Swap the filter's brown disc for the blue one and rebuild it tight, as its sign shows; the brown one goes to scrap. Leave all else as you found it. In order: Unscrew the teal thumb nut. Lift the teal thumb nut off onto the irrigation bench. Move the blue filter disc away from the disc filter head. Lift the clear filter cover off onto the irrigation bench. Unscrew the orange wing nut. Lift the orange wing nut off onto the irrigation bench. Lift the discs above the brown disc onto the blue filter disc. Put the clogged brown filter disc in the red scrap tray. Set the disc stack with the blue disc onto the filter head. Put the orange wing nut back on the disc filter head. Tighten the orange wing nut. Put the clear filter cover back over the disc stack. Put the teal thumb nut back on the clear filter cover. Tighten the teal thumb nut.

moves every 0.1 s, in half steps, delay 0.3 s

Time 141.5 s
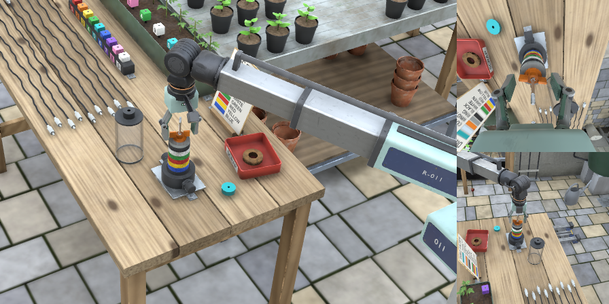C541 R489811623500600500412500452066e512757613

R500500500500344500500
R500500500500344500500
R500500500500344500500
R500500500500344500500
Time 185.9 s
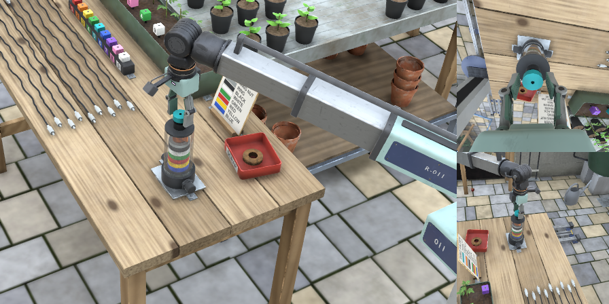C541 R489797623500600500425500566049e512745613

R500500500500344500500
R500500500500342500500
R500500500500342500500
R500500500502342499500
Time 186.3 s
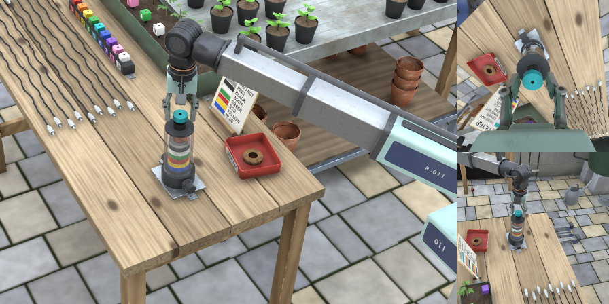C541 R489797623500600500401500483049e512745613

R500500500502344499500
R500500500502344499500
R500500500500344500500
R500500500500342500500
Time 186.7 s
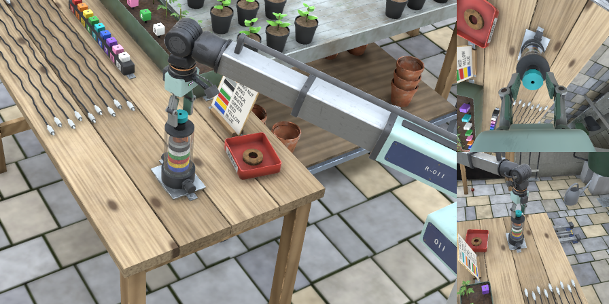C541 R489797623500600500451500413049e512745613

R500500500500342500500
R500500500500342500500
R500500500500344500500
R500500500502344499500
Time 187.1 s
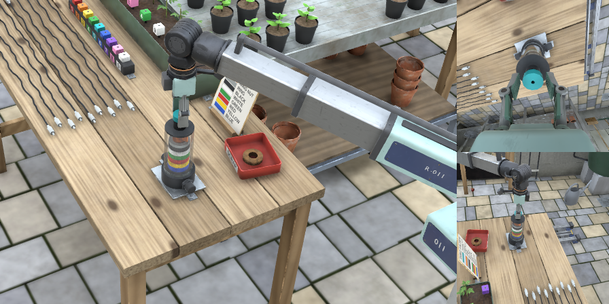C541 R489797623500600500537500407049e512745613

R500500500502344499500
R500500500502348499500
R500500500500378500500
R500500500500414500460
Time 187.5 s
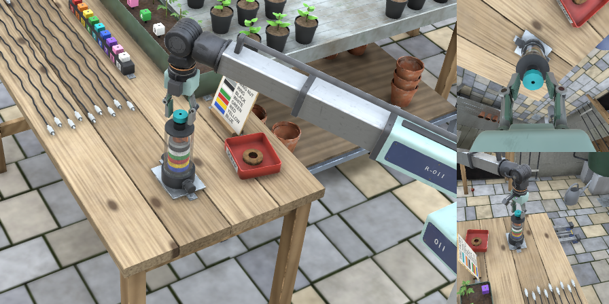C541 R489797623500600500592500461049e512745614

R500500500500452500460
R500500500500478500460
R500500500500492500460
R500500500500498500490
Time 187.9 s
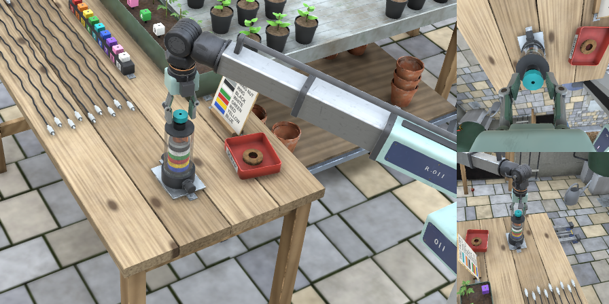C541 R489797623500600500590500543049e512745613

R500500500500500500490
R500500500500508500490
R500500500500548500500
R500500500500592500500
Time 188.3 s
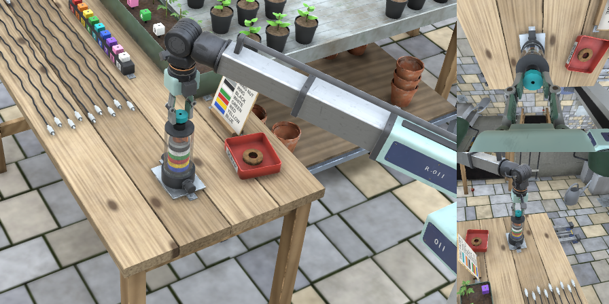C541 R489797623500600500585500552034e512745613

R500500500500628500500
R500500500500644500500
R500500500500648500500
R499500498500648500500
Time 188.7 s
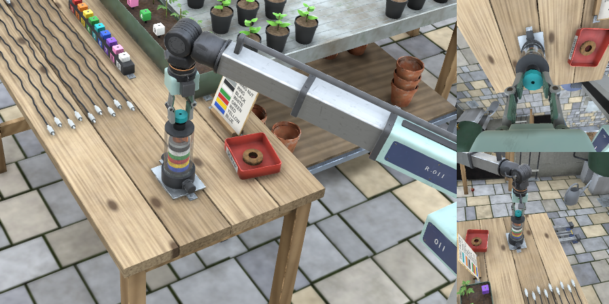C541 R489797623500600500594500533034e512745613

R499500498500648500500
R499500498501648502500
R500500500501650502500
R500500500501650502500
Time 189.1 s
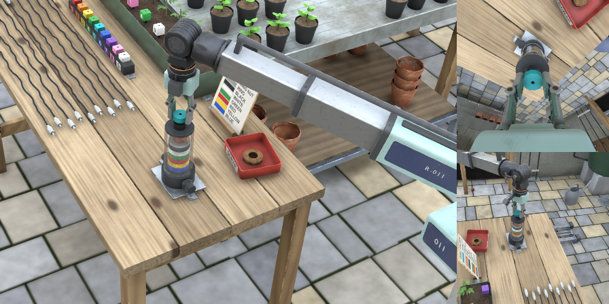C541 R489797623501600500588500453034e512745613

R500500500501650502500
R500500500501648502500
R500500500501648502500
R500500500500648500500
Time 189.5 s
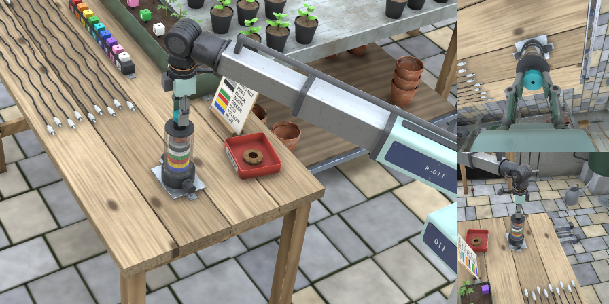C541 R489798623501600500524500403034e512745613

R500500500500648500500
R500500500500650500500
R500500500500650500500
R500500500500650500500
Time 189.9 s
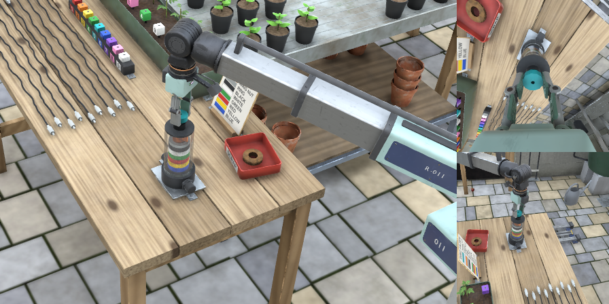C541 R489798623500600500443500418034e512745613

R500500500500648500500
R500500500500648500500
R500500500500648500500
R500500500500648500500
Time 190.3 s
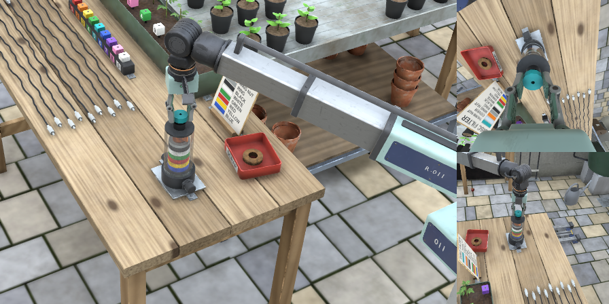C541 R489798623500600500402500478034e512745613

R500500500500650500500
R500500500500650500500
R500500500500650500500
R500500500500640500500
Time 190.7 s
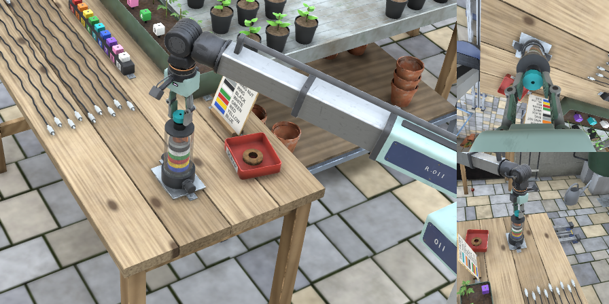C541 R489798623500600500425500566034e512745613

R500500500500602500500
hold
hold
hold
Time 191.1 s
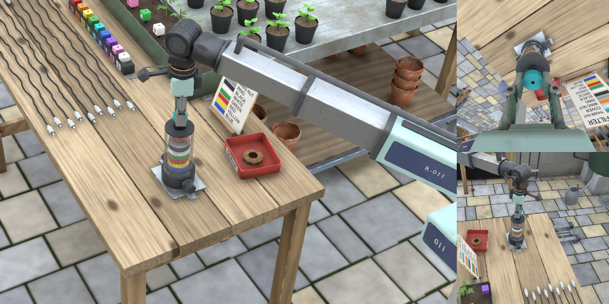C541 R489798623500600500500500600034e512745613

R500500500500502500500
hold
hold
hold
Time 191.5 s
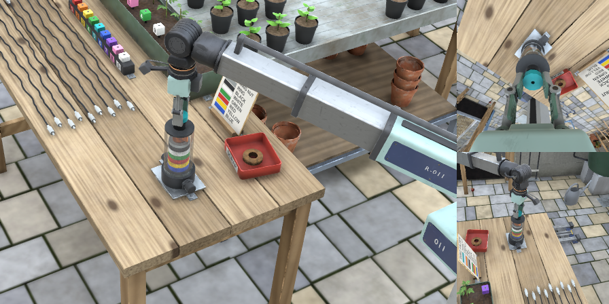C541 R489798623500600500524500597034e512745613

R500500500500500500512
hold
hold
hold
R500500500500472500503
